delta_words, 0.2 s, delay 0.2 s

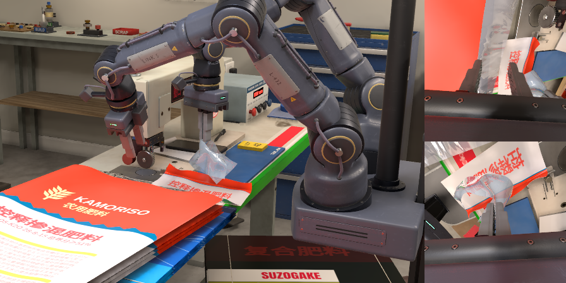R -8 444 1602, 0 100 0, -73 0 69, 2. L -170 440 1490, 16 91 39, 35 -42 84, 40. Base. Camera 586, 1 28 96, 100 -2 0

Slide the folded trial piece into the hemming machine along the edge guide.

R left 2 near 1 ccw 29 close 2 L tipaway 0 B500500500
